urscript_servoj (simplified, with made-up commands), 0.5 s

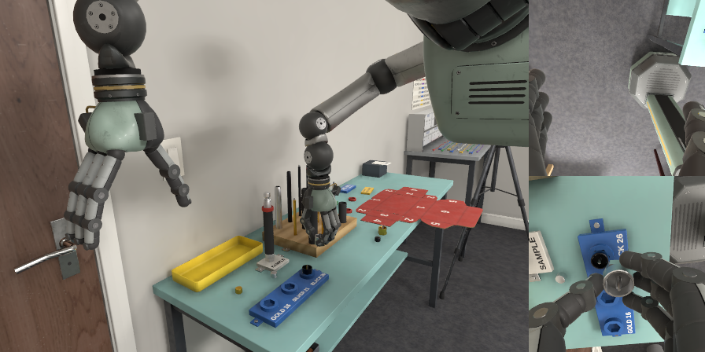R joints 76 30 -109 100 -66 -16 -19, 450 -135 104, 0 0 -100, -100 5 0, 24, tips 0 -20 145, 23 12 145, 0 22 147, -23 12 145. L joints 145 73 -142 121 -84 12 -138, 407 419 367, 0 0 -100, 0 -100 0, 126, tips 0 76 145, 23 -74 147, 0 -74 147, -23 -74 147. Torso joints 938. Base. Camera 3 647 524, 61 -75 -26, -78 -62 -4
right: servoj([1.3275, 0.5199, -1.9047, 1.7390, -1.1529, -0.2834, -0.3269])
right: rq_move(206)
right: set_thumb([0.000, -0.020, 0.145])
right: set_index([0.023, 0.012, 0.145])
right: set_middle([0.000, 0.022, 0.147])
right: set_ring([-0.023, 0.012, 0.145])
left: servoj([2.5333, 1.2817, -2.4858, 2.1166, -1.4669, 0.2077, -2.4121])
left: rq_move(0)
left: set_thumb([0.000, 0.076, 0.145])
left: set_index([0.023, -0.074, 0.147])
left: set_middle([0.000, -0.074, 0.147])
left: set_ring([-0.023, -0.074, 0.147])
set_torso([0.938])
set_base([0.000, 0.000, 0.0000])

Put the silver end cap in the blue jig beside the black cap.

right: servoj([1.2683, 0.1512, -1.9166, 1.3812, -1.1239, -0.2247, -0.3915])
right: rq_move(236)
right: set_thumb([0.000, -0.012, 0.143])
right: set_middle([0.000, 0.009, 0.143])
left: servoj([2.5336, 1.2804, -2.4844, 2.1213, -1.4662, 0.2083, -2.4064])
set_base([0.000, 0.000, 0.0002])
